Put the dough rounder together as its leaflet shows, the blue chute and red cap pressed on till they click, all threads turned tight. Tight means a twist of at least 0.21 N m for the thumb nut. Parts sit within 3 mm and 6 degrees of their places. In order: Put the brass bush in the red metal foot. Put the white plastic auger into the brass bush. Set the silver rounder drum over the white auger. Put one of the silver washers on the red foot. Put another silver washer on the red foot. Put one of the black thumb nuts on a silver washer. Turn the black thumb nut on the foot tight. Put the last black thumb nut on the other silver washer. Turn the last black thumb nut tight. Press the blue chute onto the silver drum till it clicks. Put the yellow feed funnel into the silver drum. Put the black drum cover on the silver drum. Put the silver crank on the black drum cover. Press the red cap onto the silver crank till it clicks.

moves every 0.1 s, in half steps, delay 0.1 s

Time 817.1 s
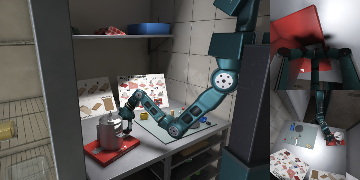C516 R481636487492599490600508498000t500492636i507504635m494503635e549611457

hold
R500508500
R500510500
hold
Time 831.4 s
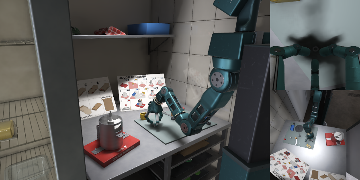C516 R529643527500600500593500464025t500479637i518510636m482510636e570614466

R500520500
R500512500
hold
hold
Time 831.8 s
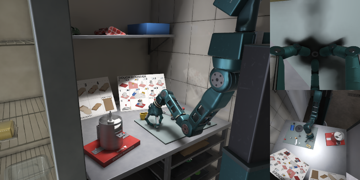C516 R529646527500600500593500464025t500479636i518510636m482510636e570615465

Rt500503500i498499500m502499500
Rt500505500i496498500m504498500
hold
Rt500504500i496498500m504498500
Rt500503500i496498500m504498500
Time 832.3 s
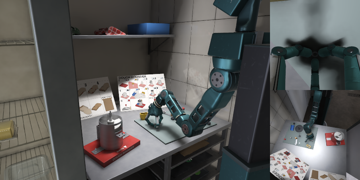C516 R529646527500600500593500464016t500484636i514508636m485508636e570615465

R500500500t500503501i496498501m504498501
Rt500504501i496498501m504498501
Rt500501500i499499500m501499500
Rt500501498i498499497m502499497
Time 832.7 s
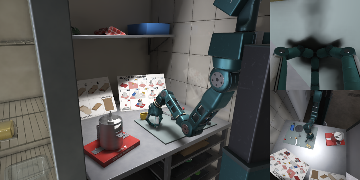C516 R529646527500600500593500464010t500487637i511507637m488507637e570615465

Rt500502497i495497496m504497496
Ri496497497
hold
hold
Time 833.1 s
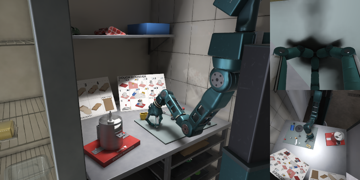C516 R529646527500600500593500464010t500487636i511507636m488507636e570615465

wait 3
R497480498
R491458492499498502500
R467446473499492502500
R440444452496486502500
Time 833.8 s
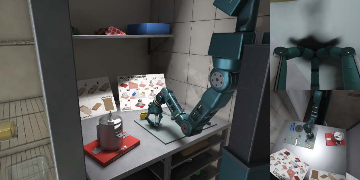C516 R528641525500600500594500465010t500487636i511507636m488507636e568614467

R420448435495484504500
R411456427494482506500
R409462423494482506500
R409468423494480506500
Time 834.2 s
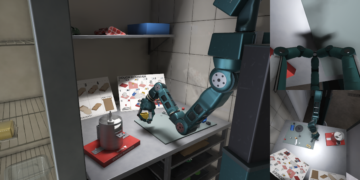C516 R510630511497600497597502478010t500487636i511507636m488507636e559611465

R408472425494480506500
R408476425494482506500
R411486427496482507500
R423502434496484507500
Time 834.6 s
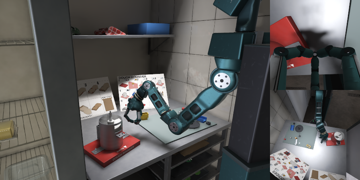C516 R490624494494600492599505491010t500487636i511507636m488507636e548608461

R452520459497490505500
R480532483
R497526498499498502500
hold
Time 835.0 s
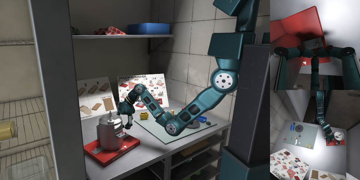C516 R481629486492599490600507498010t500487636i511507636m488507636e547609458

hold
hold
R502512501
R502524501
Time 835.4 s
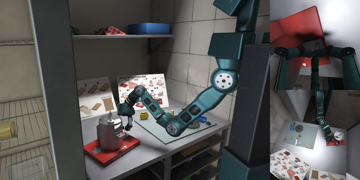C516 R481630487492599490600508498010t500487636i511507636m488507636e548609458

R502526501
R500520500
R500514500
R502508501
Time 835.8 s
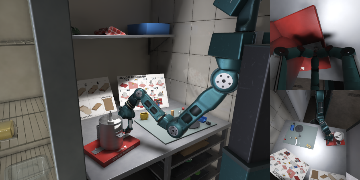C516 R481635487492599490600508498010t500487636i511507636m488507636e549611457

R502504501
R501502498
R499502497
R497502498
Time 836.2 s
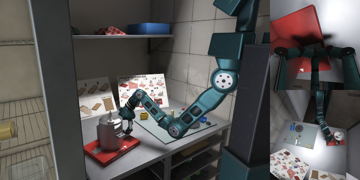C516 R481635487492599490600508498010t500487636i512507636m488507636e550611457

hold
R499502502t500502499i495497496
hold
R502502501
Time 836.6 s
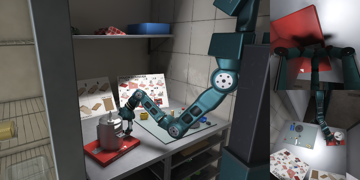C516 R481636487492599490600508498010t500487636i511507636m489507636e550611457

R503502499
R501504498
R498508499
R498512499i497498498m504498497
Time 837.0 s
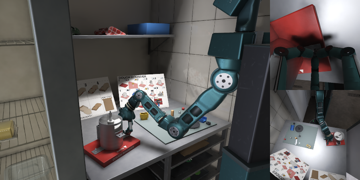C516 R481637487492599490600508498010t500487636i511506636m488507636e550611456

R500514500t500501499m503498498
R501512498
hold
R500502500
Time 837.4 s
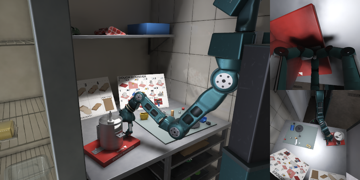C516 R481639487492599490600508498010t500486636i511506636m488507636e551612456

hold
hold
Ri498499499m502499498
Rt500501500i499500500m501500500
Rt500499500i501500500m499500500
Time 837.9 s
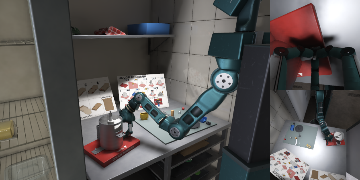C516 R481639487492599490600508498010t500486636i511506636m488507636e551612456

Rt500498500i501501500m499501500
Rt500497500i502501500m498501500
Rt500496500i504502500m496502500
Ri504502500m496502500
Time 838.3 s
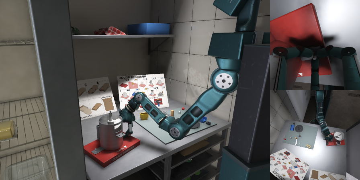C516 R481639487492599490600508498014t500484636i512507636m487508636e551612456

Rt500498500
hold
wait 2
Ri501501501
R500496500
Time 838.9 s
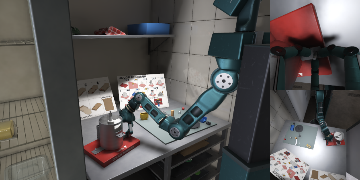C516 R481639487492599490600508498020t500481636i516509636m484509636e551612456

R500480500
R500462500
R500450500
R502446504500502500500
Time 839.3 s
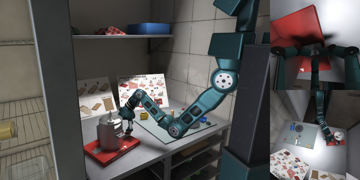C516 R481632487492599490600508498021t500481636i516509636m484509636e549610458

R521452527499510497500
R542460554500520496500
R563476578500528496500
R575492592501532494500
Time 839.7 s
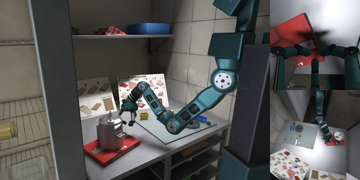C516 R489624497493599492599506485021t500481636i516509636m484509636e549608464

R581504598501534494500
R580508600501534494500
R580510600501534494500
R580510600503534495500
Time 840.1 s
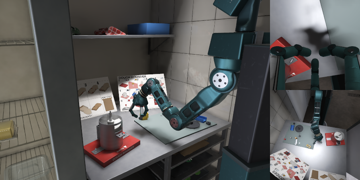C516 R507625519495600493592502461021t500481636i516509637m484509636e557606472

R578510599503534495500
R580510600503536495500
R580512600503536495500
R579512597503534495500
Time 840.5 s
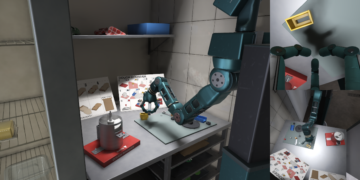C516 R524628540497600496578500438021t500481636i516509637m484509636e563603480

R579514597505534496500
R577518596505534496500
R570526589505532496500
R559532576505526496500
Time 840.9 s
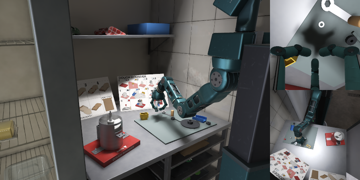C516 R540632561499600498561499420021t500481636i516509637m484509636e569597489

R536538548504516498500
R515536521503508499500
R501522505
hold
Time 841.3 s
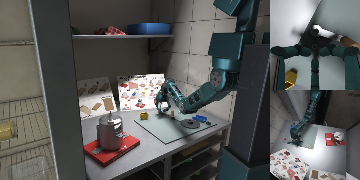C516 R546639568500600499554499416021t500481636i516509637m484509636e571595491

hold
hold
R500516500
R500532500
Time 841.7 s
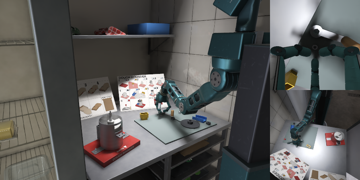C516 R545640568500600500554500416021t500481636i516509637m484509636e571596490

R500536500
R500530500
R500522500
R500512500
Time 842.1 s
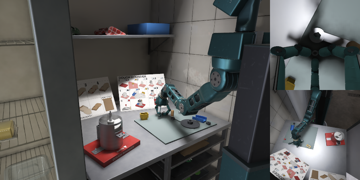C516 R545646568500600500554500416021t500481636i516509636m484509636e571596490

hold
hold
Rt500505500i496498500m504498500
hold
Ri496498500m504498500
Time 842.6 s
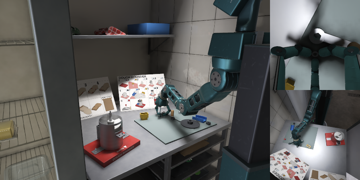C516 R545646568500600500554500416016t500484636i515508636m485508636e571596490

R499502497t500504501i496498501m504498501
Ri496498501m504498501
Rt500499500i500500501m500500501
Rt500501498i497498497m503499497
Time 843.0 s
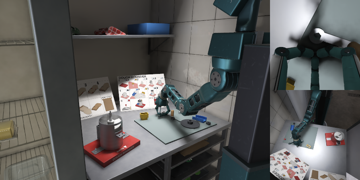C516 R545646568500600500554500416010t500487637i512507637m488507637e571597490

R500504500t500503497i496497496m504498496
R500502500
Rt500503498
hold
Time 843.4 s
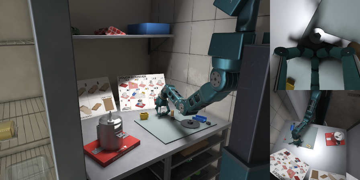C516 R545646568500600500554500416010t500487636i512507636m488507636e571596490

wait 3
R490480494500496500500
R477458484498490499500
R447442468495478497500
R419436448493464496500
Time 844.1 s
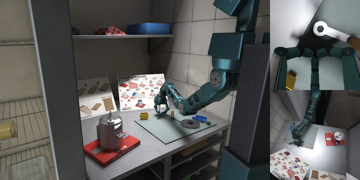C516 R540639564501600498561498421010t500487636i512507636m488507636e569596490

R403434436495456497500
R401432432495454497500
R404434427497452498500
R406436424497452498500
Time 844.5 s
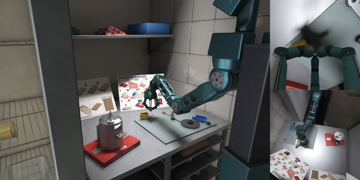C516 R519625549505600497584494446010t500487636i512507636m488507636e558593488

R407438422499452497500
R409438419499452497500
R411440415499454497500
R413440412500454500500
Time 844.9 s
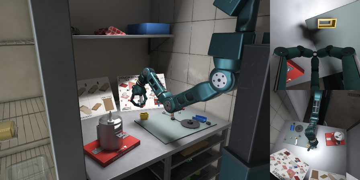C516 R500611532508600499597492478010t500487636i512507636m488507636e545588484

R415442409500456500500
R416444407501458498500
R418446403501460498500
R421450403500464500500
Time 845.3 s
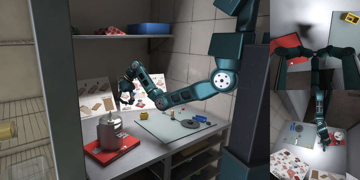C516 R482599512508600503599491510010t500487636i512507636m488507636e532582478

R423452399500468500500
R425458396497472501500
R426464391497476501500
R427474390497480501500
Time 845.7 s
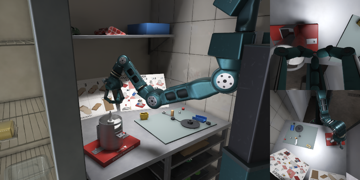C516 R465590489508600504595491532010t500487636i512507636m488507636e520574467

R428490388496482502500
R430508387496484502500
R434534392499480502500
R442562399502476501500
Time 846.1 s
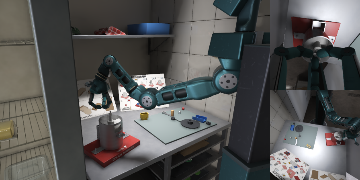C516 R450592465507600504589492545010t500487636i512507636m488507636e512571453

R459590414504468500500
R475608433505464499500
R495620455503464495500
R508618472501468494500
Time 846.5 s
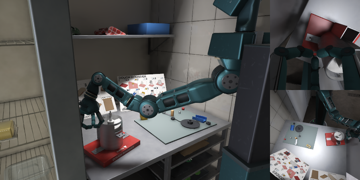C516 R444614450508599509575488565010t500487636i512507636m488507636e513579444

R510596487500478496500
R508566495498488499500
R504534498
hold
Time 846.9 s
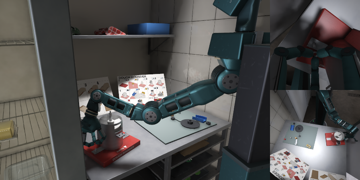C516 R446629448509599509567487573010t500487636i512507636m488507636e516584442

hold
hold
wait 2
R502510504
R502522504i497497497m503497498
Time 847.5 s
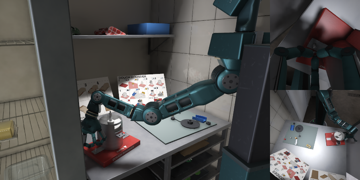C516 R446629448508599509567487573010t500487636i512507636m488507636e516584443

R502526504i497497497m503497498
R502520501i497497497m503497498
R502514501i497497497m503497497
R502508501i497497497m503497497
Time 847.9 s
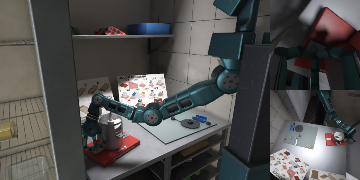C516 R446634449509599509567487573010t500487636i512507636m488507636e517586443

R501504498i497497497m503497497
Ri497497498m503497498
R499502497i497497498m503497498
R498502499i497497498m503497498
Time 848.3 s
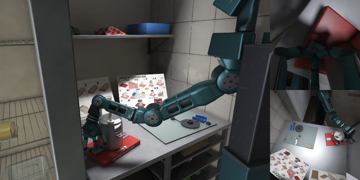C516 R446635449509599509567487573010t500487636i512507636m488507636e517586442

R497500501i497497498m503497498
R498500503i497497497m503497497
R501500503i497497497m503497497
R503502502i497497497m503497497
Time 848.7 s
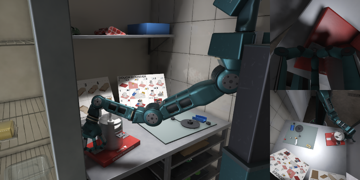C516 R446635449509599509567487573010t500487636i512507636m489507636e517585443

R503504499i497497498m503497498
R501504498i497497498m503497498
R501508498i497496498m503497498
R500512500i497496498m503497498
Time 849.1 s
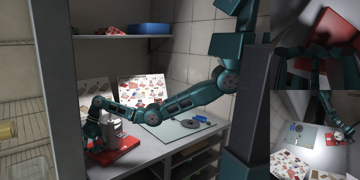C516 R446636449509599509567487573010t500487636i512507636m489507636e517586442

R500514500i497496497m503497497
R500512500i497496497m503497497
Ri497496497m503497497
R500502500i497496497m503497497
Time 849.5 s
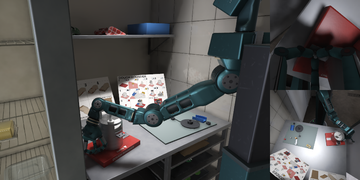C516 R446639449509599509567487573010t500487636i512507636m488507636e517586442

Ri497496497m503497498
Ri497496497m503497498
Ri498497498m502498498
Rt500501499i499499499m501499499
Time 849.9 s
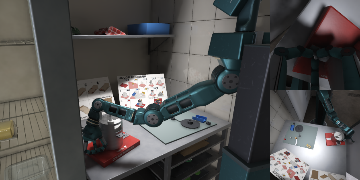C516 R446639449509599509567487573010t500487636i512507636m488507636e517586442

R500498500t500499500i501500500m499500500
Rt500498500i501501500m499501500
Rt500497500i502501500m498501500
Rt500495500i505503500m495503500
